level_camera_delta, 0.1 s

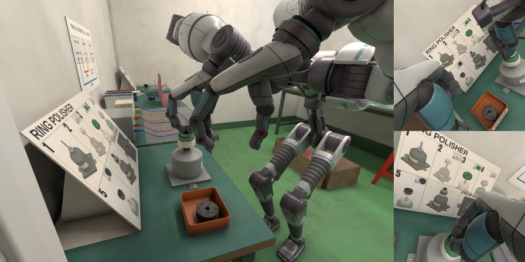R -31 197 530, 0 100 1, -99 0 15, 10, tips 30 44 151, 33 68 153, 10 81 156. L 67 142 319, -1 100 0, 99 1 -11, 64, tips 21 -16 153, 30 -100 155, 6 -100 155. Camera 373, 0 37 93, 100 -1 0

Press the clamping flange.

R501499506500497500501t500499500i499501500m499500500 L501499502500500500501t500500500i500501500
